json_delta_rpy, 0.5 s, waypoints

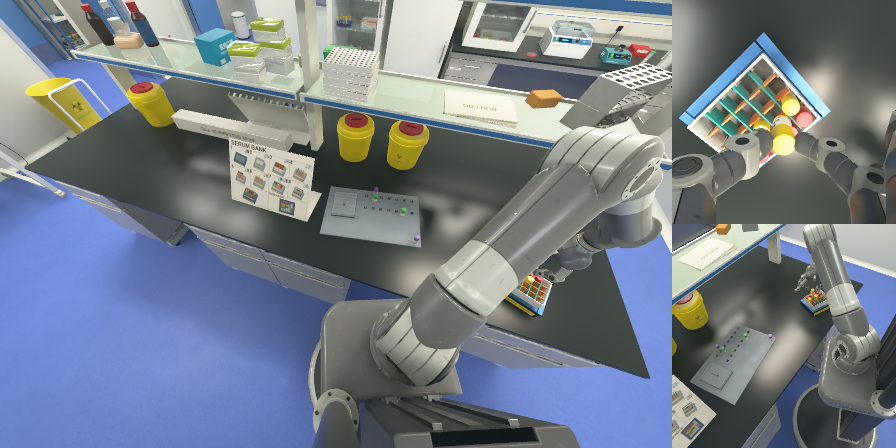R 298 -561 155, 6 1 -100, 100 3 6, 16, tips 0 -21 176, 30 101 174, 0 18 178, -30 95 176. Base. Camera 11 153 891, 55 -2 -83, -4 -100 0

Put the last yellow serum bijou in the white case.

{"arm": {"position": {"x": -5.2, "y": -6.1, "z": -5.2}, "rotation": {"roll": -0.6, "pitch": 0.0, "yaw": -0.6}, "grip": 0.01, "thumb": {"thumb_x": 0.0, "thumb_y": 9.4, "thumb_z": -3.0}, "index": {"index_x": 0.0, "index_y": 6.0, "index_z": -4.3}, "middle": {"middle_x": 0.0, "middle_y": -13.5, "middle_z": -5.1}}}
